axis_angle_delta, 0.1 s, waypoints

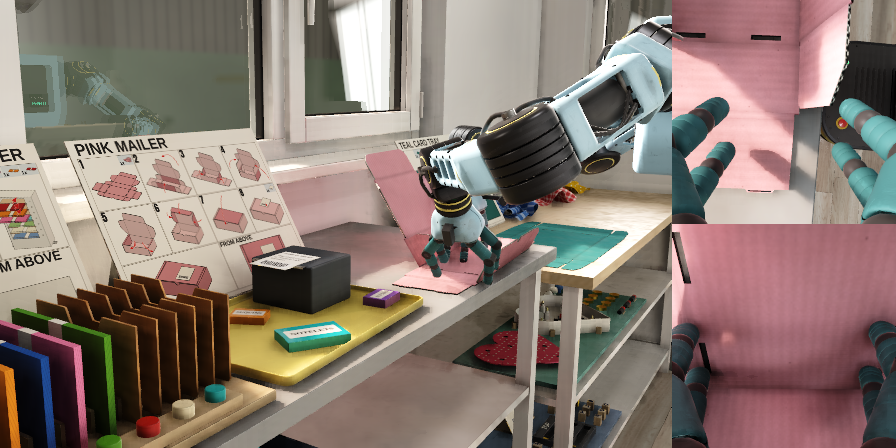R 462 -75 14, 0 0 -100, -8 100 0, 112, tips 18 -66 131, 19 66 131, -19 66 131, -19 -66 131. L 365 150 38, 4 -50 -87, -100 -9 0, 75, tips 18 46 131, 19 -45 131, -19 -45 131, -19 45 131. Base. Camera -120 1267 344, 55 -81 -19, -83 -56 0

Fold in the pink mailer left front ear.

right position: -0.1 -0.1 -0.7; rotation: 0.29 0.96 -0.02 0.4; gripper: 10.2; thumb: 0.0 0.3 0.1; index: 0.0 -0.4 0.3; middle: 0.0 -0.3 0.1; ring: 0.0 0.4 0.2
left position: 0.8 -1.7 -0.1; rotation: -0.91 0.37 0.20 0.3; thumb: 0.0 -0.1 0.0; index: 0.0 -0.1 0.0; middle: 0.0 0.1 0.0; ring: 0.0 0.0 0.0
base: 0.0 0.0 0.0
